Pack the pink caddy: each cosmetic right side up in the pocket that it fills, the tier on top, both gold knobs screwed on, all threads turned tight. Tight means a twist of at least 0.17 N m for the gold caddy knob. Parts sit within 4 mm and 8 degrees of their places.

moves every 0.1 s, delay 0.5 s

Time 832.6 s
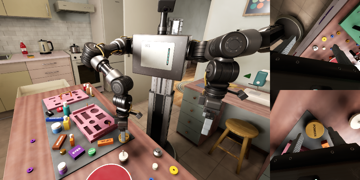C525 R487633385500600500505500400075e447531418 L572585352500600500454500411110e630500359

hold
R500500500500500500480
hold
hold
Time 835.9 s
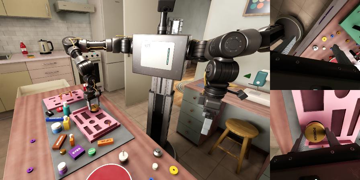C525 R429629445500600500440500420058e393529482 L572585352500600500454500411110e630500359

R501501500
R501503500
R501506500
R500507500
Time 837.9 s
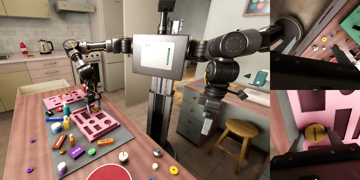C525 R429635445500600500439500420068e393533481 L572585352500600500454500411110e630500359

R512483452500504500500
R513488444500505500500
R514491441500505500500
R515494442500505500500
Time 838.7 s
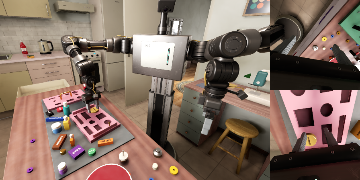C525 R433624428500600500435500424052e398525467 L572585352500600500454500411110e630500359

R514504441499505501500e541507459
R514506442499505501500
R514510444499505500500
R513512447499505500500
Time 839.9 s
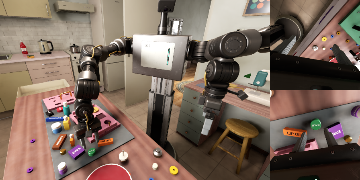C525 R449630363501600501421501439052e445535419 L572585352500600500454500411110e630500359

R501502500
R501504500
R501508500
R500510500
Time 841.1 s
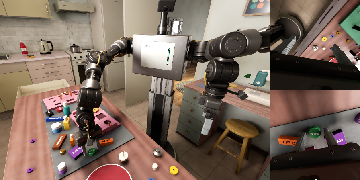C525 R450637361500600500421500439052e450541417 L572585352500600500454500411110e630500359

hold
R500497501
R500491501500500500495
R498481506
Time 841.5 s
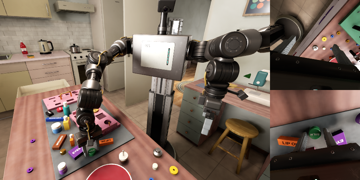C525 R450637361500600500421500439035e451542417 L572585352500600500454500411110e630500359

R495472515
R490467528
R486471541
R484479550
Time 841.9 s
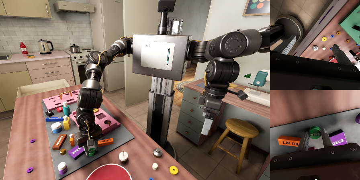C525 R450637361500600500421500439035e450541417 L572585352500600500454500411110e630500359

R483486555
R484492556
R483496557
R483503557
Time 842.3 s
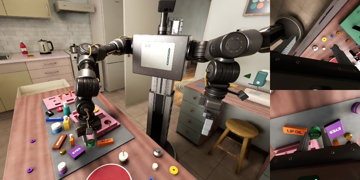C525 R448626368500600499421499439035e439532422 L572585352500600500454500411110e630500359

R483508554
R485515549
R488519539
R493521526
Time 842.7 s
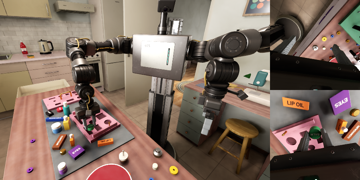C525 R441621389500600499421499439035e419526437 L572585352500600500454500411110e630500359

R497517512
R499511504e500503500
Re501498498
R500501500
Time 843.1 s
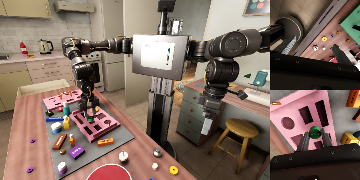C525 R435625410500600500421500439035e405527453 L572585352500600500454500411110e630500359

hold
hold
R500501499
R501503499
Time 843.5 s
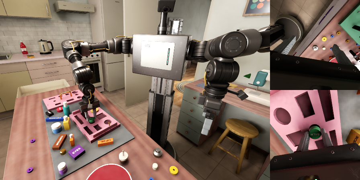C525 R434631415500600500421500439035e403531457 L572585352500600500454500411110e630500359

R501505500
R501507500
R500508500
R500507500
hold
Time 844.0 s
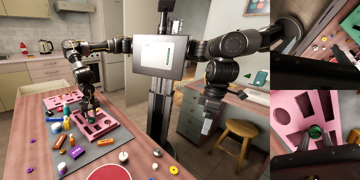C525 R434631414500600500421500439035e403531457 L572585352500600500454500411110e630500359

hold
hold
R500500500500500500511
hold
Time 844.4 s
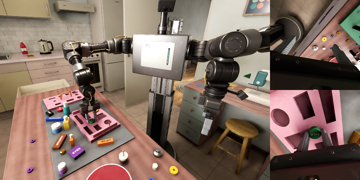C525 R434634414500600500421500439035e403533456 L572585352500600500454500411110e630500359

hold
hold
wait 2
R500497500
R500491500
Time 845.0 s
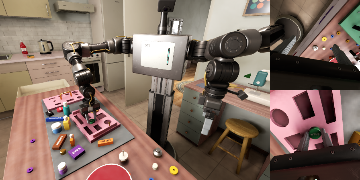C525 R434634414500600500421500439039e403533456 L572585352500600500454500411110e630500359

R495481503500502500516
R485471508500504500500
R473467514500507500500
R463466519500510500500
R457470523500512500500
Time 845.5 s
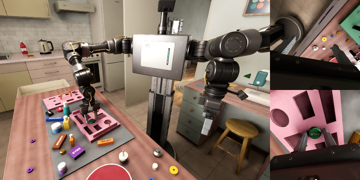C525 R434634414500600500421500439046e403533456 L572585352500600500454500411110e630500359

R453473524500512500500
R451477524500513500500
R451480524501513500500
R449483525501513500500
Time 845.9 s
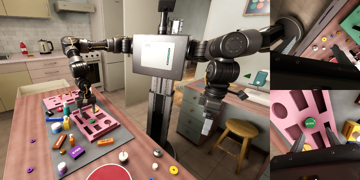C525 R427623418500600500417500444062e400526462 L572585352500600500454500411110e630500359

R449487526500513500500e494494535
R448492527500514500500e496496530
R448497526500514501500
R449505525500514501500
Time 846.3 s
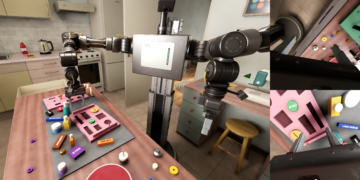C525 R406611429500600500408500462062e393520484 L572585352500600500454500411110e630500359

R451513524500513501500
R456526523501512500500
R464537518501509500500
R474544513500507501500
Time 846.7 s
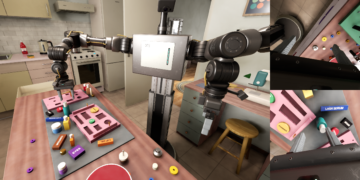C525 R388608438501600500403501478062e391518494 L572585352500600500454500411110e630500359

R486543507
R495535503
R499524500
R500513499
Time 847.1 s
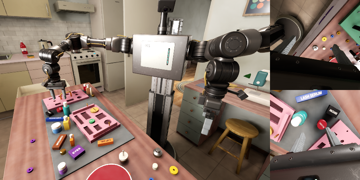C525 R367616449501600500400501496062e390524499 L572585352500600500454500411110e630500359

R501505499
R501501500
R500500500500501500500
hold
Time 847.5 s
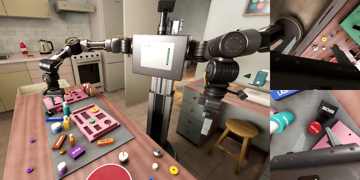C525 R363631451500600500400500499062e390531497 L572585352500600500454500411110e630500359

hold
R501502500
R501504500
R501508500500499500500
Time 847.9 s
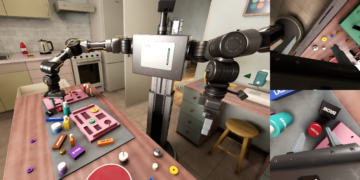C525 R364632451500600500400500500062e390532497 L572585352500600500454500411110e630500359

R500511500
R500511501
R500509500
R500505500
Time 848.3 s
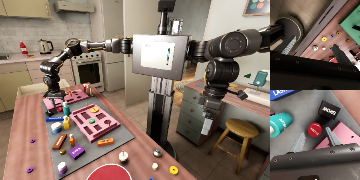C525 R364633450500600500400500500062e390532496 L572585352500600500454500411110e630500359

hold
hold
R500499500500500500479
hold
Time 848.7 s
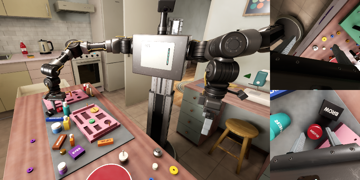C525 R364637451500600500400500499062e390534495 L572585352500600500454500411110e630500359

R500500500
hold
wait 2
R500499500
R500493500500500500496
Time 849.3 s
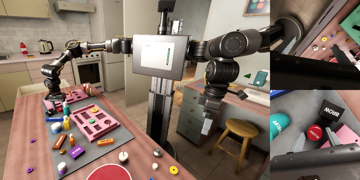C525 R364637450500600500400500499062e390535495 L572585352500600500454500411110e630500359

R501485500e499490504
R502470499e500481508
R506457498
R513448496500499500500
R521448493500498500500
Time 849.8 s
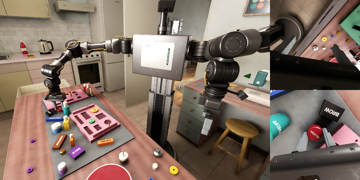C525 R364637451500600500400500499044e390535495 L572585352500600500454500411110e630500359

R531453489501497500500
R539460485501496499500
R548470481501495499500e502480494
R553480480500494499500e503480488
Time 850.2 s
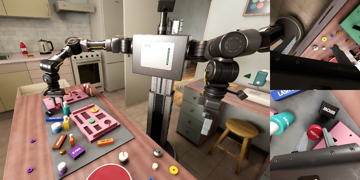C525 R365624450500600500400500499044e390526500 L572585352500600500454500411110e630500359

R556490480500494500500e503486482
R557496480500494500500e504491475
R557503480501494499500
R556507479500494499500
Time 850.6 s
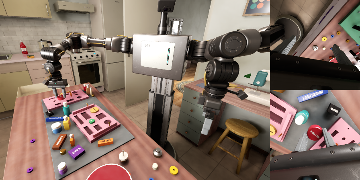C525 R378606445500600500400500495044e390518501 L572585352500600500454500411110e630500359

R557511479500494499500
R556514480500494499500
R555517480500494499500e514505453
R553519481500495500500
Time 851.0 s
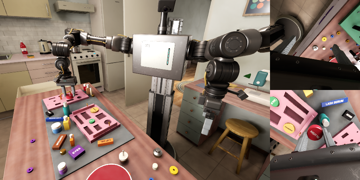C525 R399602437499600500401499486044e392514492 L572585352500600500454500411110e630500359

R553522481500495500500
R552524481499495500500
R550527482499494499500
R547529483500495499500
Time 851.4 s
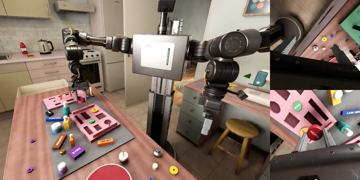C525 R422607429500600500402500478044e396515475 L572585352500600500454500411110e630500359

R540529486500496500500e525520462
R531527489500497500500
R518522493499498500500
R509516497e506518494
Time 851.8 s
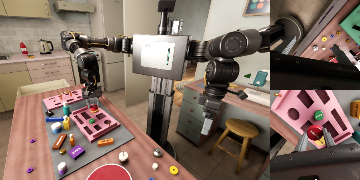C525 R443616421499600500404499471044e404522455 L572585352500600500454500411110e630500359

R502508500e501512500
Re500507501
hold
hold
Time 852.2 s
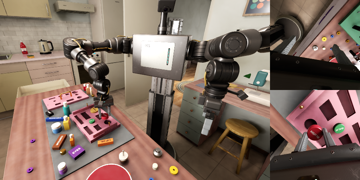C525 R458628415500600501406500466044e413530442 L572585352500600500454500411110e630500359

hold
hold
R500501500
R501503500
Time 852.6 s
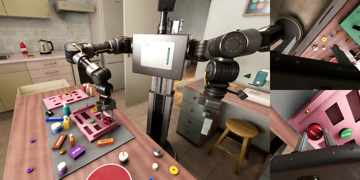C525 R459631415500600500406500466044e413533443 L572585352500600500454500411110e630500359

R501506500
R501507500
R500507500
R500506500
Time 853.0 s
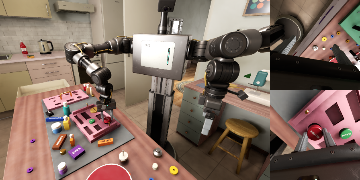C525 R459631415500600500406500466044e413533443 L572585352500600500454500411110e630500359

hold
R500501500
hold
hold
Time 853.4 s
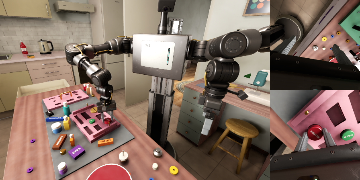C525 R459633415500600500406500466044e413535442 L572585352500600500454500411110e630500359

R500500500500500500511
hold
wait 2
R500497500
R500492500
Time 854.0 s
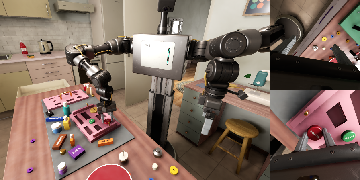C525 R459634415500600500406500466044e414536442 L572585352500600500454500411110e630500359

R498482497500499500518
R495472491500497500500
R490468481500494500500
R484471468500490500500
